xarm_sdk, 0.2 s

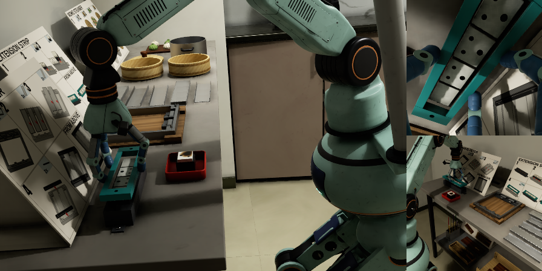R 501 276 73, -2 -1 -100, 100 2 -2, 69, tips 0 -49 147, 33 20 146, -33 20 146. Base. Camera 272 1210 510, 4 -93 -38, -100 -1 -9
arm.set_servo_cartesian([500.8, 275.9, 73.4, -178.7, 0.5, 90.9])
arm.set_gripper_position(410)
arm.move_thumb(0.0, -49.4, 146.8)
arm.move_index(33.3, 20.4, 145.9)
arm.move_middle(-32.9, 19.9, 146.1)
base.move(0.0, 0.0, 0.0)

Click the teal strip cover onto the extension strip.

arm.set_servo_cartesian([502.3, 275.3, 68.0, -178.5, 1.2, 90.9])
arm.set_gripper_position(318)
arm.move_thumb(0.0, -32.7, 144.5)
arm.move_index(28.7, 8.1, 143.7)
arm.move_middle(-30.6, 10.1, 144.8)
base.move(-0.1, -0.1, 0.0)
